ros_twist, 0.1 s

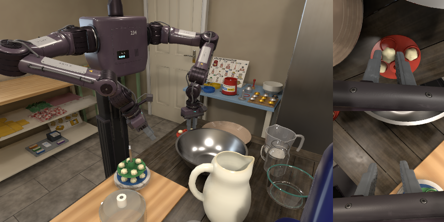R 438 -121 154, 26 46 -85, 87 -50 0, 35. L 411 173 56, 0 0 -100, -34 -94 0, 22. Base. Camera 1023 -602 618, -65 63 -43, 70 72 0

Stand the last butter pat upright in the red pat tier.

right_twist: {linear: {x: 0.000, y: 0.000, z: 0.000}, angular: {x: 0.00, y: 0.00, z: 0.00}}
right_gripper: {position: 0.035}
left_twist: {linear: {x: 0.001, y: -0.001, z: -0.067}, angular: {x: 0.00, y: 0.00, z: 0.00}}
left_gripper: {position: 0.020}
cmd_vel: {linear: {x: 0.000, y: 0.000}, angular: {z: 0.00}}
